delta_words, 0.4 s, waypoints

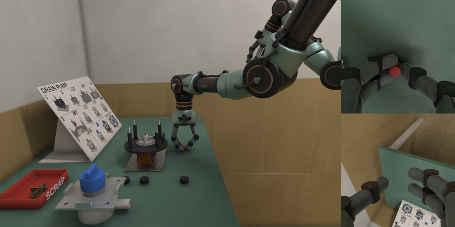R 351 38 1033, -37 84 40, 4 44 -90, 24, tips 0 -21 145, 12 20 146, -12 20 146. L 42 332 800, 0 100 1, 100 0 -4, 3, tips 0 10 145, 12 -9 146, -12 -11 146. Base. Camera 349, -1 24 97, 100 3 0

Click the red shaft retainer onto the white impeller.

R left 1 near 1t500499500i500500500m500500500 L up 30 tipaway 0 close 3t500493497i500504498m500507498 B500500500
